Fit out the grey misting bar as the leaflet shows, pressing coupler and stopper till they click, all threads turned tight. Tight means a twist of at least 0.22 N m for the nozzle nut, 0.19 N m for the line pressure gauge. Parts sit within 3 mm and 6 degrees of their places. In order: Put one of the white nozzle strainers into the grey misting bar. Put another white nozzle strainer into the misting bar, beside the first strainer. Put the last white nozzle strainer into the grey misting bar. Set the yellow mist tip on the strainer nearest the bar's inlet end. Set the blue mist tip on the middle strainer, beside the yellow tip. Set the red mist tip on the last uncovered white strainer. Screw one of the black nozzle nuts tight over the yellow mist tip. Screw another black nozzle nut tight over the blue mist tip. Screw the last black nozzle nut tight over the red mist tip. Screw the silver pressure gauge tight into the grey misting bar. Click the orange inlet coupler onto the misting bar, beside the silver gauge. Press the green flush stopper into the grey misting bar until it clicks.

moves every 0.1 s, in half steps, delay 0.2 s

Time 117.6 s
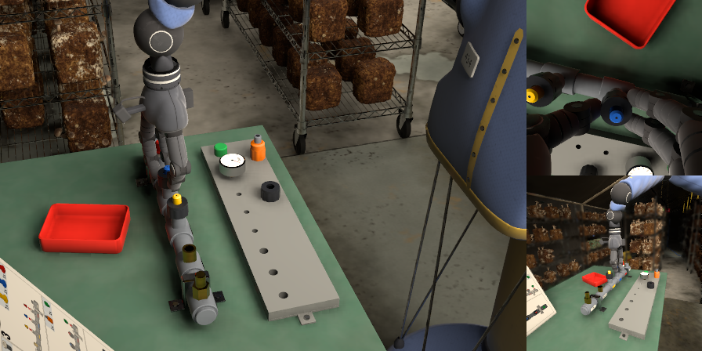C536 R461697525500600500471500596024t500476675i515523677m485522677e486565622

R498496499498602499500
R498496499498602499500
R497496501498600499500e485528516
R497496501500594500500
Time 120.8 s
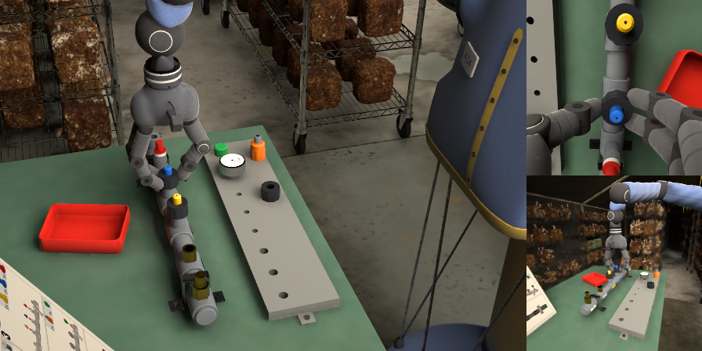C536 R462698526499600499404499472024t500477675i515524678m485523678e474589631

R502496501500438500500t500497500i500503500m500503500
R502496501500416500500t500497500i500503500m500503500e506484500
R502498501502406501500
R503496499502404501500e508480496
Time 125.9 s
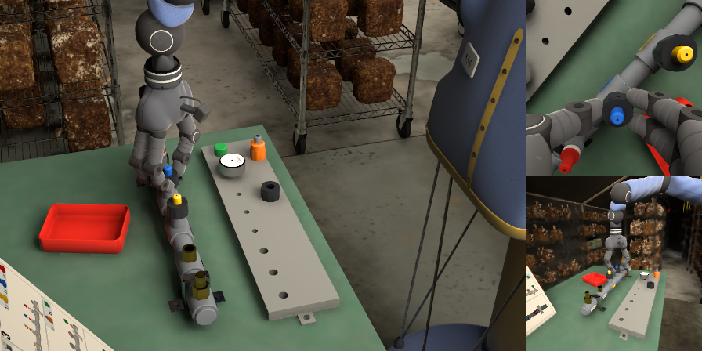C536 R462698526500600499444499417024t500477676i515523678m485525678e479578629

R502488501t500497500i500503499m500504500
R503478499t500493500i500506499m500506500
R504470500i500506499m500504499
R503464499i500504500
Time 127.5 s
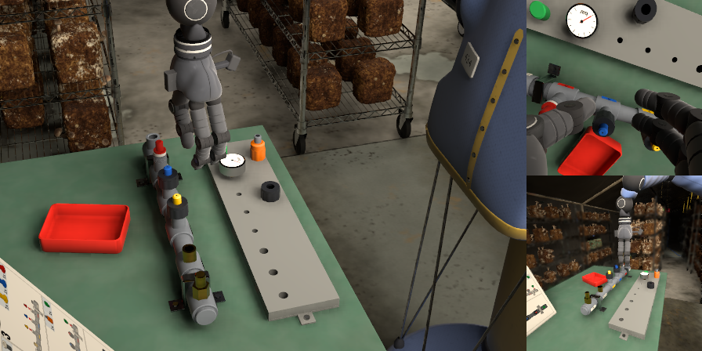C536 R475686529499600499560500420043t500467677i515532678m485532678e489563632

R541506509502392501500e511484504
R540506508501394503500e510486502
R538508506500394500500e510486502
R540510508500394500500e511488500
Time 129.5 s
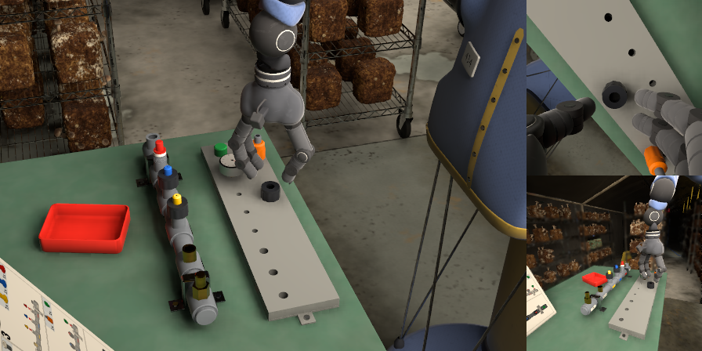C536 R506703537501600500407500537043t500467677i515532678m485532678e497550623

hold
hold
R504512495499500502500
R507526494499498502500
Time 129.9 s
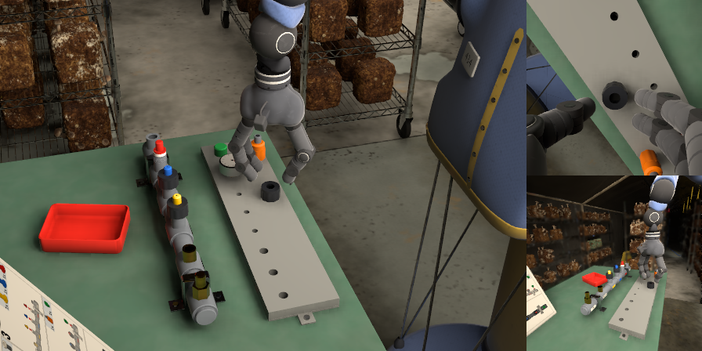C536 R506703537501600500406500534043t500467677i515532678m485532678e497550623

R506532496
R503530499
R503522499
R503514499
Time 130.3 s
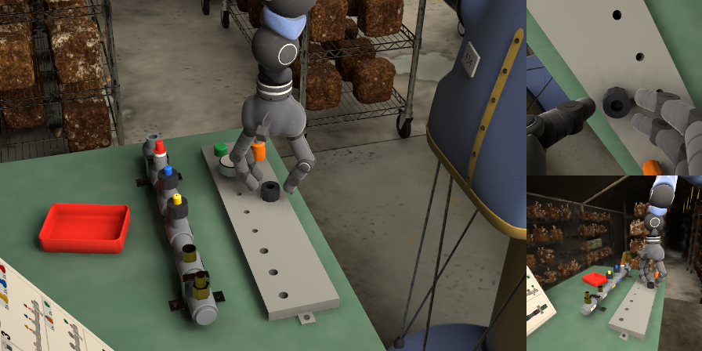C536 R506709536500600500406500533043t500467677i515532678m485532678e494553620

R503506499
hold
hold
Rt500505500i500496500m500495500
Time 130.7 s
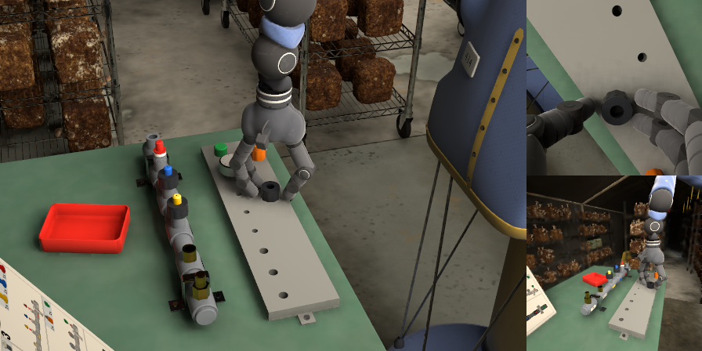C536 R506712536500600500406500533043t500467677i515532678m485532678e492556619

R503498499t500513500i500488500m500488500
Rt500513500m500488500
Rt500506500i500490500m500494500
Rt500506497i500497498m500496498
Rt500516493i500489496m500488495
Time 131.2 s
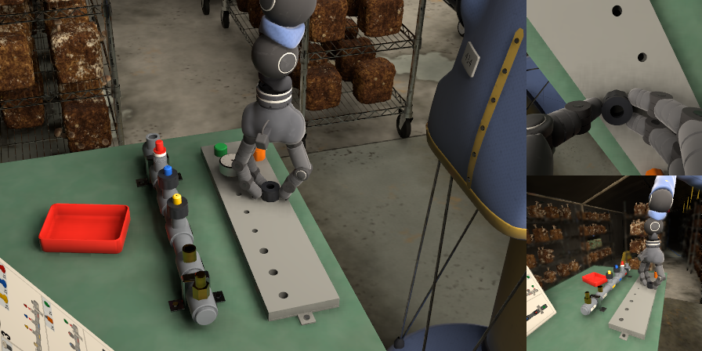C536 R506712536500600500406500533026t500476678i515525679m485524679e492556619

Rt500526488i500482492m500481492
Rt500527488i500479492m500479492
R503496499m500479492
R503490499
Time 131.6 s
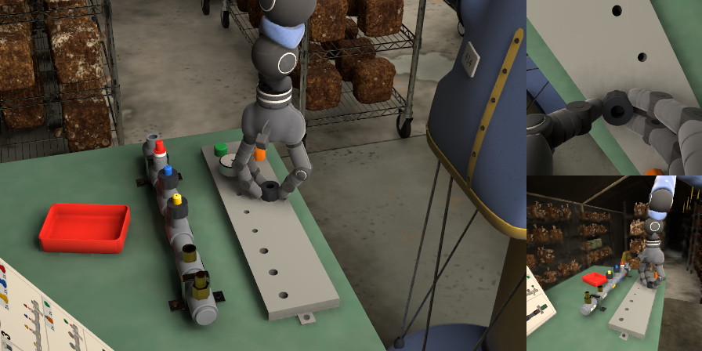C536 R506712536500600500406500533024t500478676i515524678m485523678e492556619

R503478499e511486511
R493452502e524470526
R482426504e535462543
R460414510e538464557
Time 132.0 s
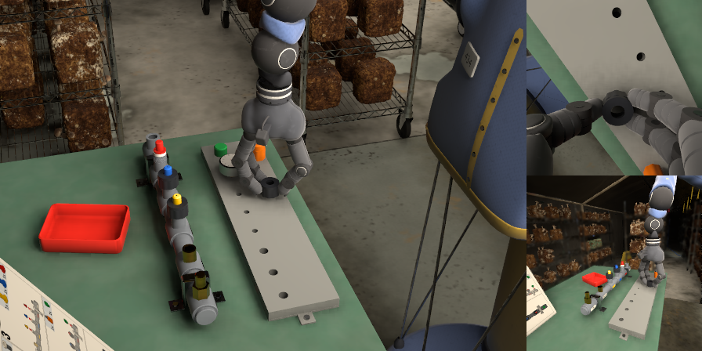C536 R506709536500600500406500533024t500478676i515524678m485523678e493554620

R439418515e535472560
R419432521e526482555
R408446523e518490543
R402456523e495514543
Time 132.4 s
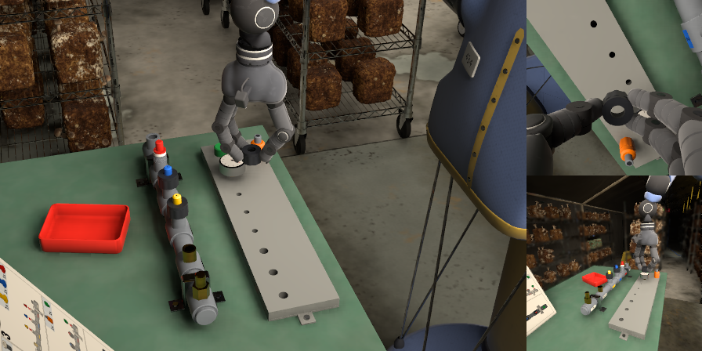C536 R496692539500600500406500533024t500478676i515524678m485523678e501546630

R401466525501500503500e477534543
R398480526e480532531
R400488527e487520512
R422500520e489514502
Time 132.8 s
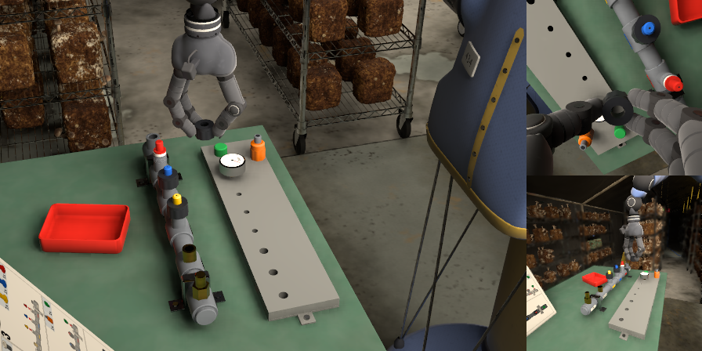C536 R472684546500600499405501533024t500478676i515524678m485523678e501550642

R448508513
R477508504
R494502500
hold
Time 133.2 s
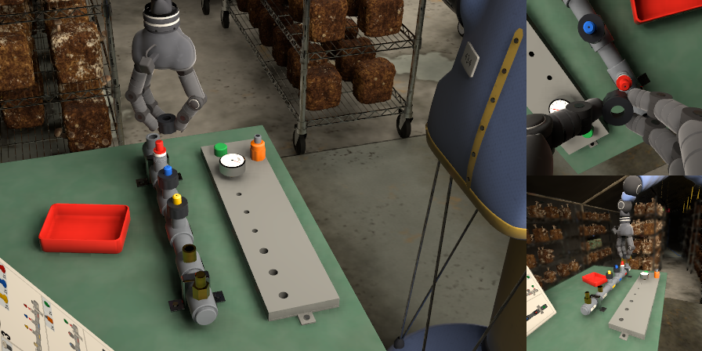C536 R459685549500600500406500533024t500478676i515524678m485523678e499552642

hold
R496498492
R493502485
R492506482
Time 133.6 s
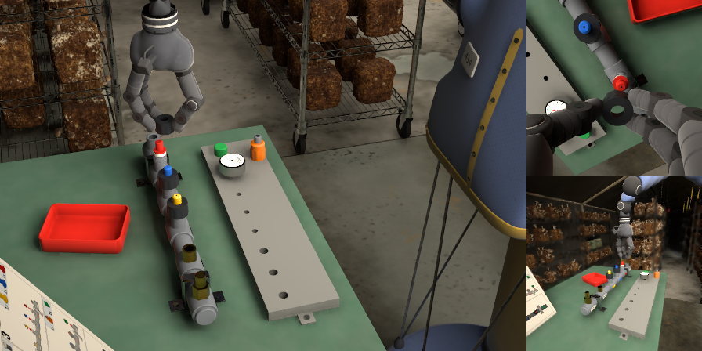C536 R459685549500600500406500533024t500478676i515524678m485523678e499552642

R493508485
R495506490
R498506495
R501508498
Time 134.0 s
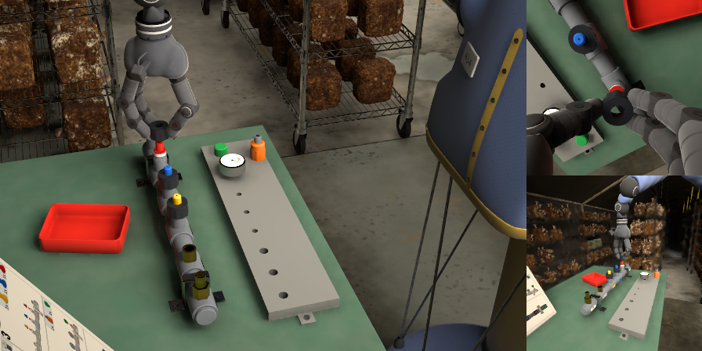C536 R456687546500600500406500533024t500478676i515524678m485523678e497553638

R503512499
R503516497
R503522497
R503524499
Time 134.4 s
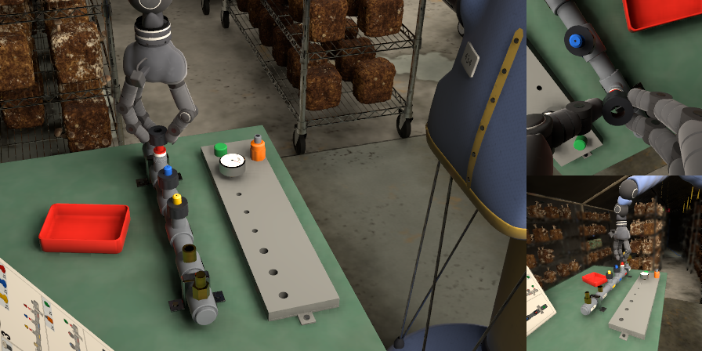C536 R456689546500600500406500533024t500478676i515524678m485523678e496554638

R503524499
R503518499
R503512499
R503506499
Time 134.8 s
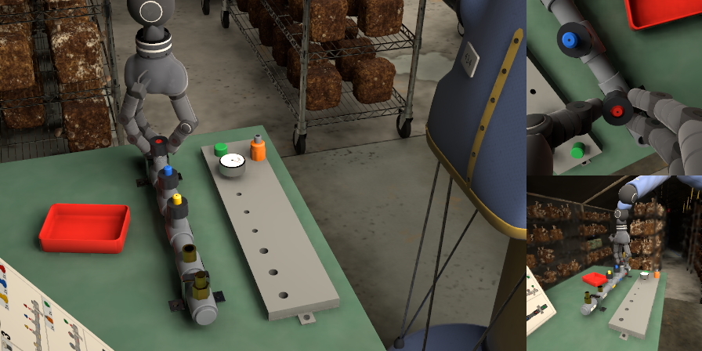C536 R456695545500600500406500533024t500478676i515524678m485523678e493557637

hold
hold
R503500499498540499500e477540521
R501498498498582499500
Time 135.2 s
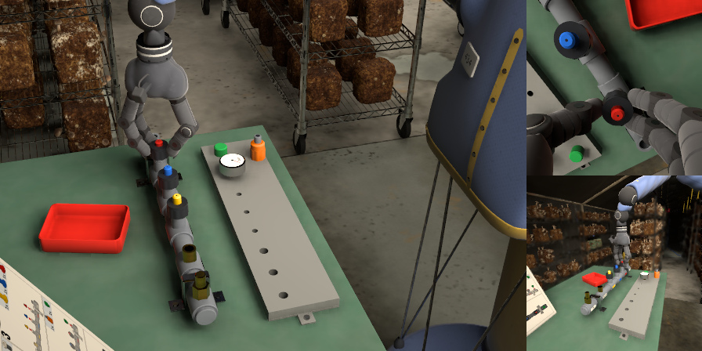C536 R456696545499600500405499533024t500478676i515524678m485523678e493558637

R501498498498600499500
R501500498500602500500
R501498498500602500500
R501498498498602499500
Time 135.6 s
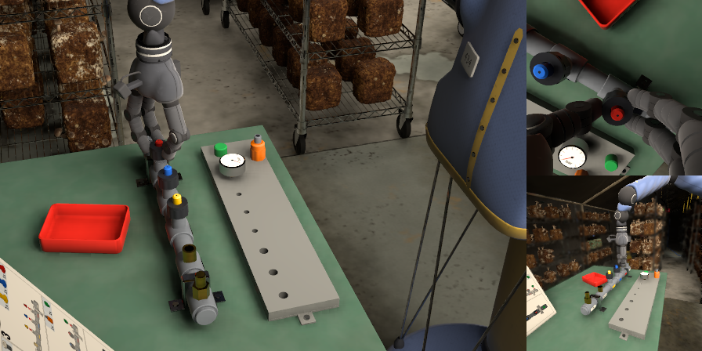C536 R456696545499600499437500578024t500477676i515524677m485523677e489565641

R500500500498602499500e485528511
R500500500498602499500
R500498500498600499500
R499498502498596499500e488526508
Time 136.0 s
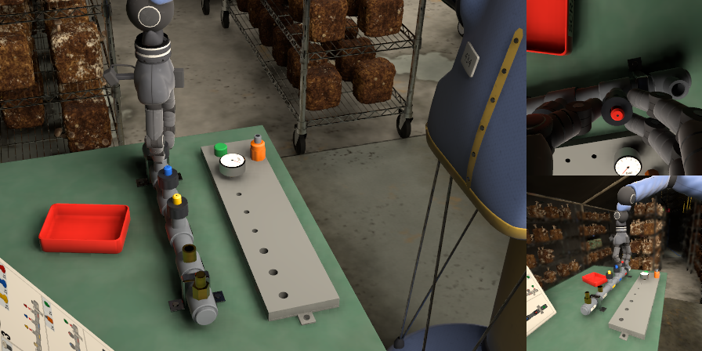C536 R455696545499600500516500599024t500477676i515523677m485523677e485572643

R499498502500596500500e495512502
R501498503500596500500e497506501
R501498503498600499500
R500498504498600499500e490522509
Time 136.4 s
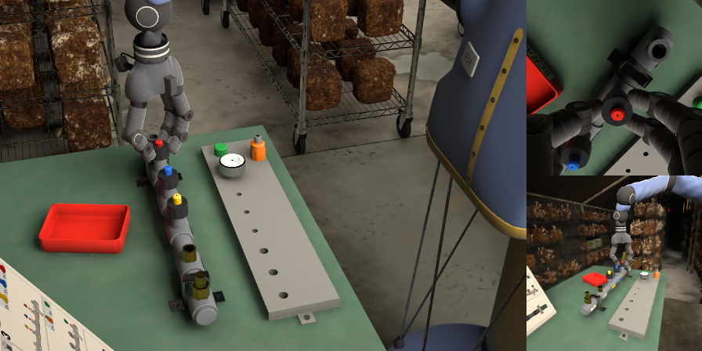C536 R455696545499600500576501564024t500477676i515523677m485523677e484575644

R500498504500602500500
R503498503500600500500
R503498503500600500500e491524512
R503498503500600500500
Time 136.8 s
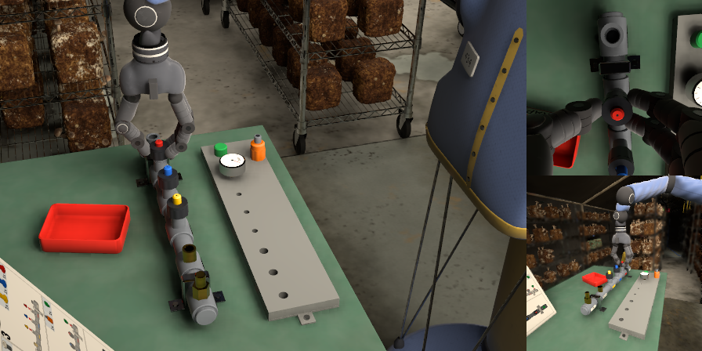C536 R454696545499600500600501506024t500477676i515523677m485523677e482578645

R505498504500600500500e493522508
R505498504500600500500
R505498504500598500500e493520508
R506498502500596500500
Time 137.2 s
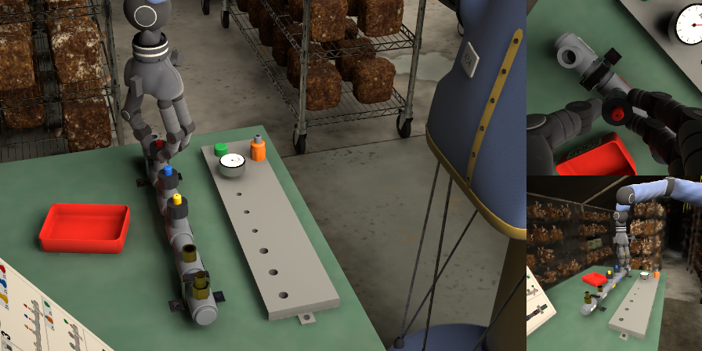C536 R454696546500600500578500437024t500477676i515523677m485523678e481582647

R507498503500596500500
R506498502500596500500e493520508
R506498500500596500500
R506498500500594500500e494516504
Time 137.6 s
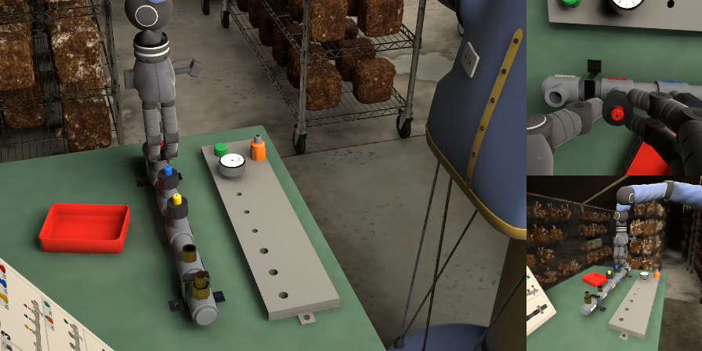C536 R455696546500600500519500402024t500478676i515524677m485523678e479586649

R506498500500594500500e499506504
R507498498500594500500e499502502
R507498498500596500500
R505498498498596499500e495516502
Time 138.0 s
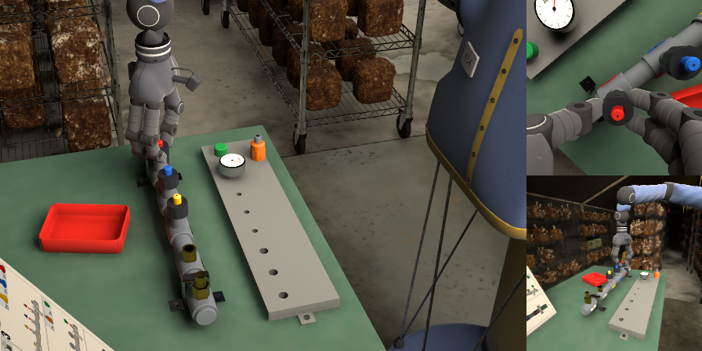C536 R456696546499600500451500413024t500478676i515524677m485523678e479588650

R505498498498596499500
R505498498500582500500
R503498499501546498500
R503498499
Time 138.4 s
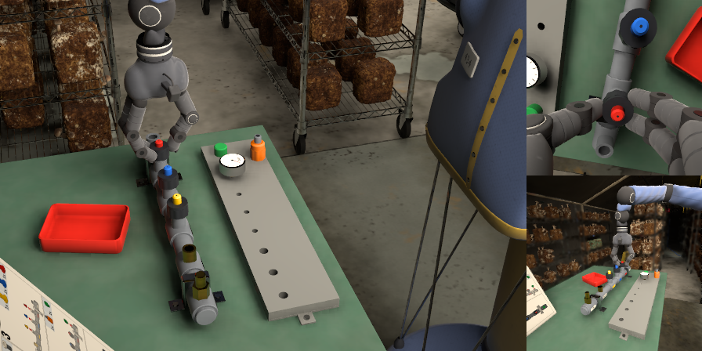C536 R456697546499600500407499464024t500478676i515524678m485523678e478591650

R503498499500502500500
hold
hold
R503498499500504500500t500516494i500487496m500487496e503488497
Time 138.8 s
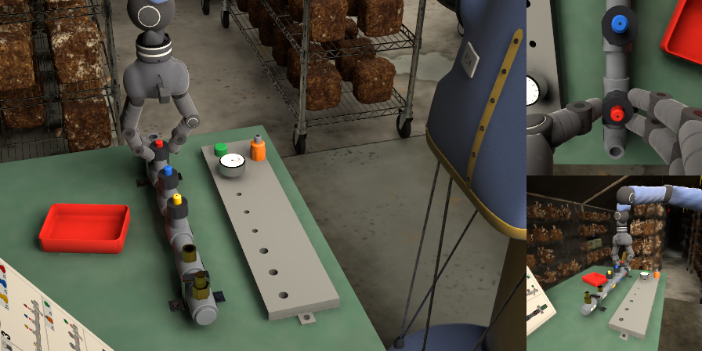C536 R456697546500600500403500476024t500478676i515524678m485523678e477592650

R503498499500506500500t500503499i500498499m500498499e507480498
R503498499500492500500t500499500i500501500m500501500e505486498
R502498501500468500500t500498500i500502500m500502500
R502498501502438501500t500497500i500503500m500503500
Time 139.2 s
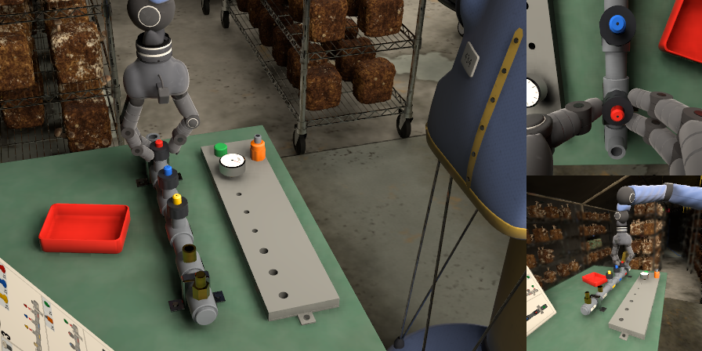C536 R456697546500600500402500478026t500477676i515525678m485524678e478589649

R502498501502416501500t500494500i500504500m500505500e504490501
R503498499499404502500t500494500i500504500
R502496501499404502500t500496500i500502500m500502500e507486503
R500496500502404501500i500499500
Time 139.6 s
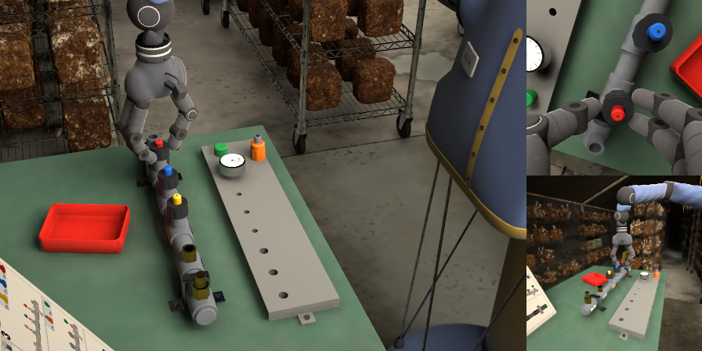C536 R456697546500600500424500435035t500471677i515530678m485528678e479587649

R500496500502402501500
R501498498502402501500e505486498
R500498500499402502500
R499496497499404502500e508484496
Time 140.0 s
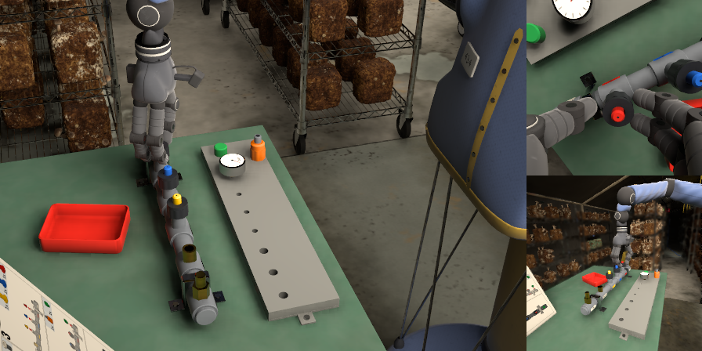C536 R455697547500600500486500401038t500469677i515530678m485530678e480584649

R498496499502404501500
R500496496502404501500e505482491
R501498496499404502500
R501498496499404502500e507484494
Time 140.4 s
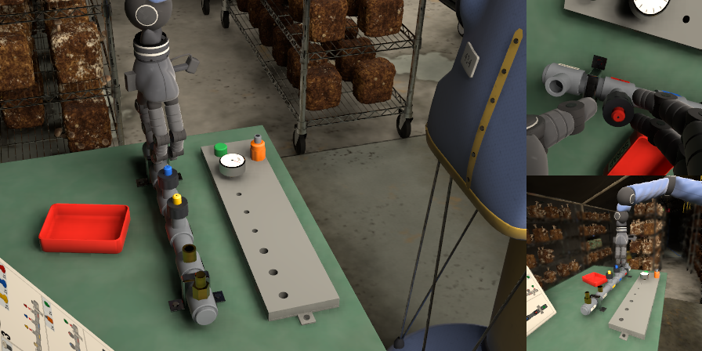C536 R455697546500600500554500416038t500469677i515529678m485530678e482580648

R501498498502402501500
R501496496502404501500
R502496494499402502500e508482490
R501496496499402502500
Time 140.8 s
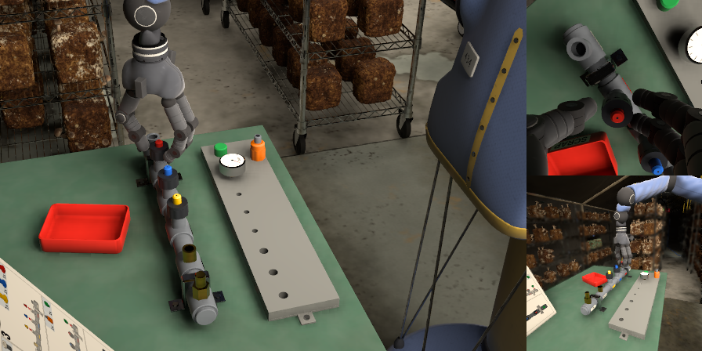C536 R455697546500600500596500472038t500469677i515529678m485530678e484575646

R503498497501400503500
R504498495502398501500e509478486
R504498495500400500500
R506496496500400500500e511478489
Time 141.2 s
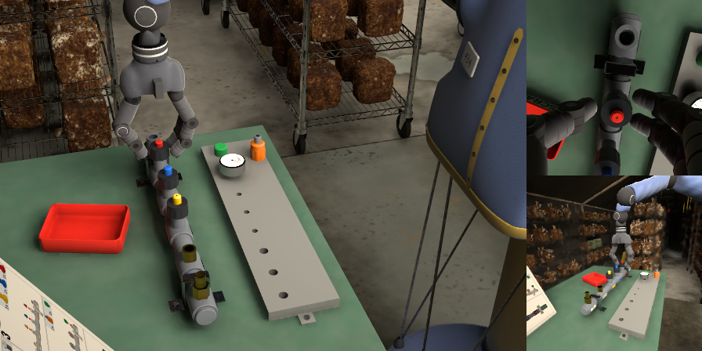C536 R454697545500600499590500544038t500469677i515529678m485530678e486571643

R505496498499400502500
R505496498501400503500
R505498498501398503500e513476483
R505498498502398501500
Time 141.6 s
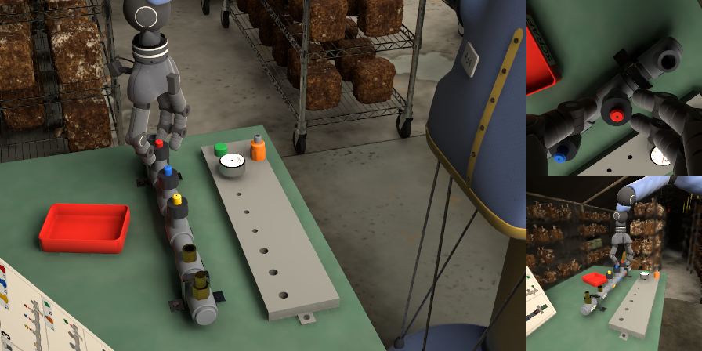C536 R455697545500600500528500596038t500469677i515529678m485530678e489564640

R506496500500398500500
R504498500500400500500e513478488
R504496501499400502500
R504496500501398503500
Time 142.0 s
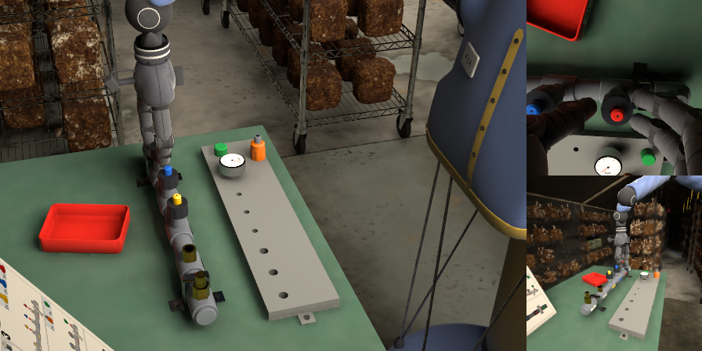C536 R456697545500600500455500589038t500469677i515529678m485530678e492558636

R504496501502398501500e515476482
R504498501502398501500
R504498501500422500500
R503496499500460500500
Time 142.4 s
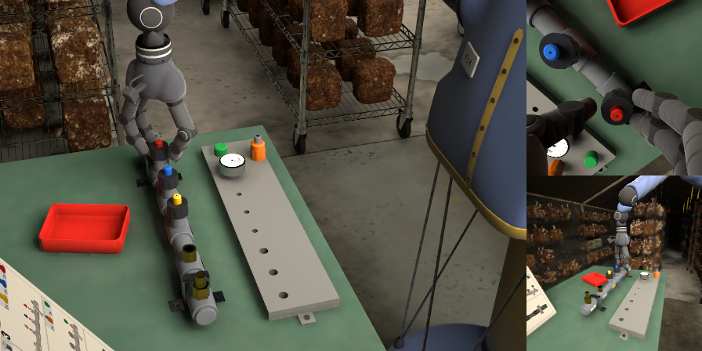C536 R456697546500600500406500535038t500469677i515529678m485530678e496553632

hold
R503498499
hold
R503498499500510500500t500509500i500492500m500492500
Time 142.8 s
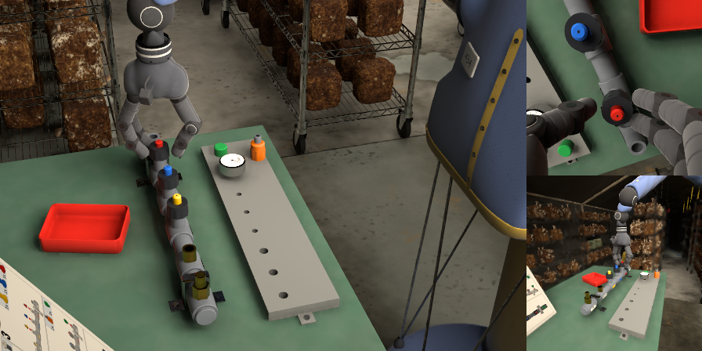C536 R456697546500600500402500518038t500469677i515529678m485530678e497552631

R503498497500526500500t500512500i500488500m500488500e484522515
R501498496500550500500t500502500i500498500m500498500
R501498496500578500500t500507496i500494497m500495497
R501498496500596500500t500517491i500487494m500488494e481528516
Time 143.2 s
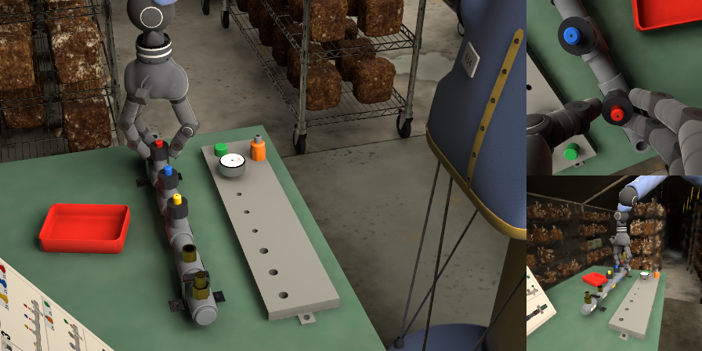C536 R456697545500600500405500530026t500476677i515525679m485524679e496553633

R501498496500600500500t500524489i500482493m500482493
R501496496500600500500t500522490m500484494
R501496498499600502500t500524490i500481494m500482494e483528517
R499494497499602502500
